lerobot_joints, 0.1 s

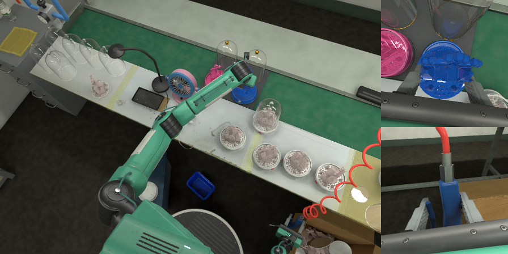R joints 1 40 -56 85 -73 -39 -68, 493 -287 572, 93 6 -36, 12 -98 16, 53. L joints 57 20 -39 61 31 -85 -146, 820 275 877, 35 9 -93, 23 -97 -1, 71. Torso joints 637. Base. Camera 204 -63 2012, 23 32 -92, 63 -77 -11
{"right_j1.pos": 1.1, "right_j2.pos": 40.3, "right_j3.pos": -55.9, "right_j4.pos": 85.0, "right_j5.pos": -72.9, "right_j6.pos": -39.2, "right_j7.pos": -68.5, "right_grip.pos": 48, "left_j1.pos": 57.2, "left_j2.pos": 19.9, "left_j3.pos": -38.7, "left_j4.pos": 61.0, "left_j5.pos": 31.0, "left_j6.pos": -85.4, "left_j7.pos": -146.4, "left_grip.pos": 65, "t1.pos": 637.5, "forward.pos": 0.0, "left.pos": 0.0, "turn_left.pos": 0.0}

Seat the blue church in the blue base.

{"right_j1.pos": 1.1, "right_j2.pos": 40.4, "right_j3.pos": -55.9, "right_j4.pos": 85.1, "right_j5.pos": -73.0, "right_j6.pos": -39.3, "right_j7.pos": -68.4, "right_grip.pos": 47, "left_j1.pos": 56.5, "left_j2.pos": 19.6, "left_j3.pos": -38.9, "left_j4.pos": 59.8, "left_j5.pos": 30.7, "left_j6.pos": -83.4, "left_j7.pos": -146.5, "left_grip.pos": 59, "t1.pos": 637.6, "forward.pos": 0.0, "left.pos": 0.0, "turn_left.pos": 0.0}
